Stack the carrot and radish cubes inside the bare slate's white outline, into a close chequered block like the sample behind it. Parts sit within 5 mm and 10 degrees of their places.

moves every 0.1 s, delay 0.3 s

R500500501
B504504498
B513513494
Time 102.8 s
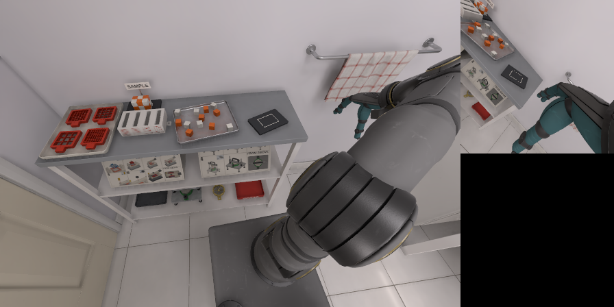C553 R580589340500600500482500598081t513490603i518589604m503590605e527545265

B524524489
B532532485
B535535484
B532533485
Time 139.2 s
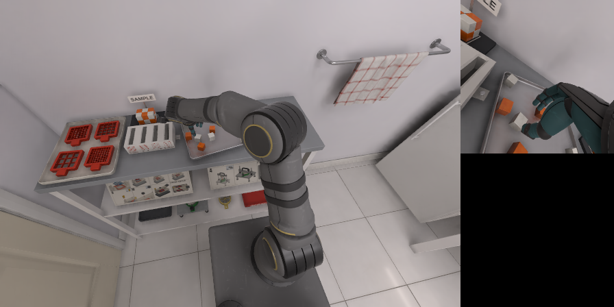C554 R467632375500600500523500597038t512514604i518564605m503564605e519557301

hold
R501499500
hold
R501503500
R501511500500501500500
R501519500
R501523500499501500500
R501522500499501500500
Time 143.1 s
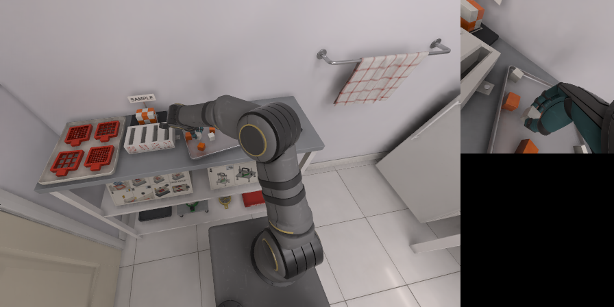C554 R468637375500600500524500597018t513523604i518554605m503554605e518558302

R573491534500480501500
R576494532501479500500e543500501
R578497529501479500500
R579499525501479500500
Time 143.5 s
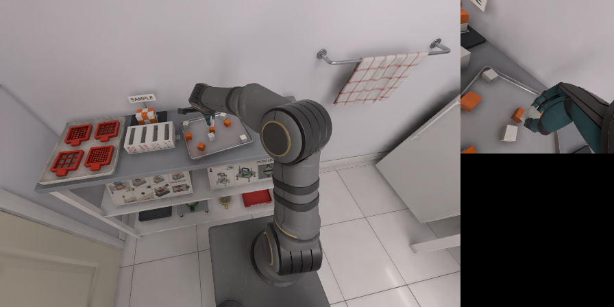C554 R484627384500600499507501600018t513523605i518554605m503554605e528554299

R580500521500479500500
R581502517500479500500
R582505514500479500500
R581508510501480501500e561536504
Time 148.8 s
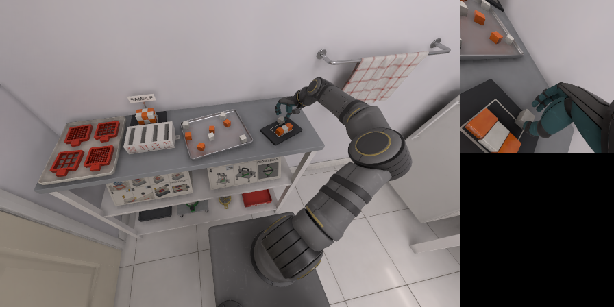C554 R558635400500600501447499585030t513518604i518561605m504561605e576574302

R450490517501532500500
R448492512501532500500
R447494507501533500500e446492508
R446498500500533499500e449496507
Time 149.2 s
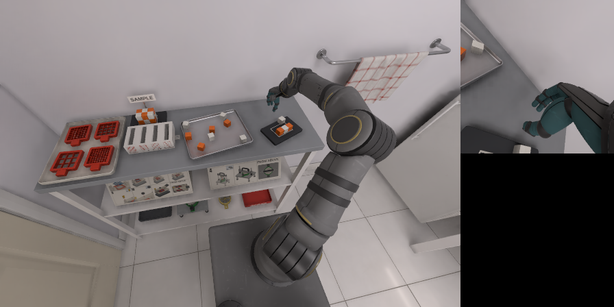C554 R545629407500600499479501598030t513518604i518561605m504561605e560565306

R447502495500533499500
R448505488501532499500
R450508483501532500500
R453510478501533500500
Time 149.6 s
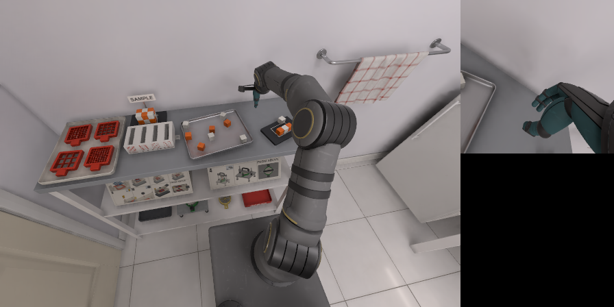C554 R527627410499600499516501599030t513518604i518561605m504561605e542562309

R456511475500531500500
R462510475500523499500
R469509478500514500500
R481506485500506500500
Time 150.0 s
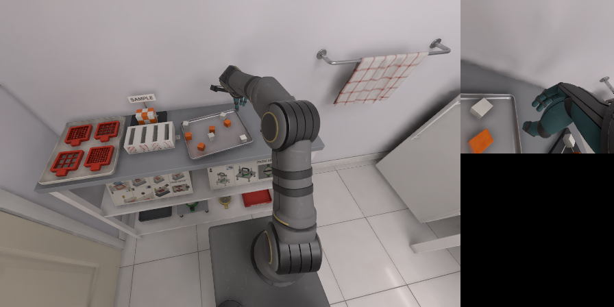C554 R510629405499600500552500586030t513518604i518561605m504561605e528563311

hold
hold
hold
hold
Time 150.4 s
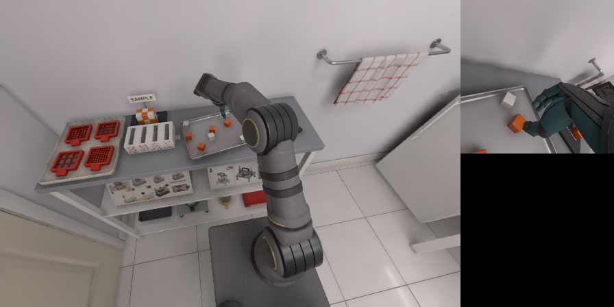C554 R498632398500600500568500573030t513518604i518561605m504561605e520564310

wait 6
R502507500500499500500t500496500i500504500m500504500
R502515501500498500500
R502522501
R501523501500498500500
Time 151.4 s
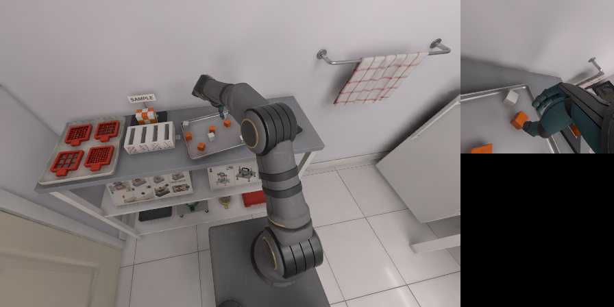C554 R498632397500600500569500573030t513518604i518561605m504561605e519564310

R501521500
R501517500
hold
hold
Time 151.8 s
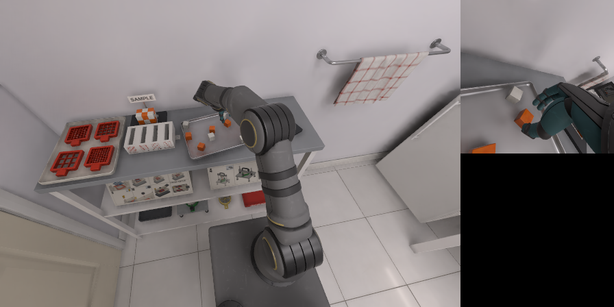C554 R498638397500600500567500574038t512514604i518564605m504565605e519565311

hold
hold
Rt500506500i500495500m500495500
hold
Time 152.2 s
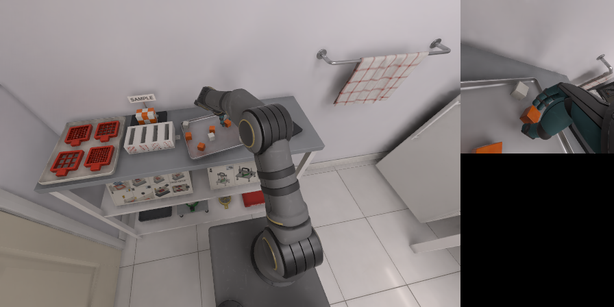C554 R498643397500600500567500575038t512514604i518564605m504565605e519566312

Ri500495500m500495500
Rt500504500i500495500m500495500
Rt500504500i500495500m500495500
Ri500495500m500495500
Rt500504500i500495500m500495500
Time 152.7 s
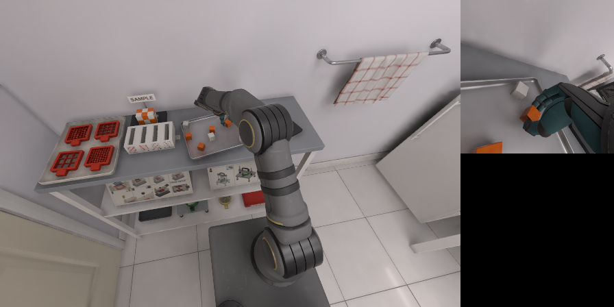C554 R498643397500600500567500575028t513520604i518559605m504560605e519566312

Rt500499500i500499500m500499500
Rt501505499i499497499m500499499
Rt501511497i499494498m500497498
Rt501515496i499492497m500496498
hold
